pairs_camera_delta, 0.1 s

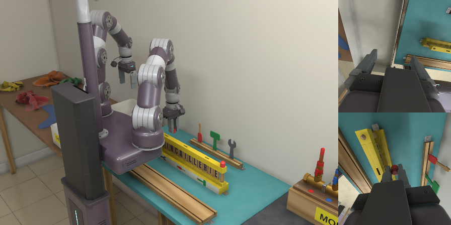R 22 83 1887, 3 90 43, 77 -30 57, 20. L -220 -155 2021, 2 91 42, 64 31 -70, 94. Base. Camera 1860, -2 -91 -42

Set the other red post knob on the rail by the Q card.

R: position x=-48 y=-28 z=+7 rotation rx=-0.1 ry=-0.4 rz=+0.8 grip=-20 | L: position x=+0 y=+0 z=+0 rotation rx=+0.1 ry=+0.0 rz=+0.0 | base forward=+0 left=+0 turn_left=+0.0
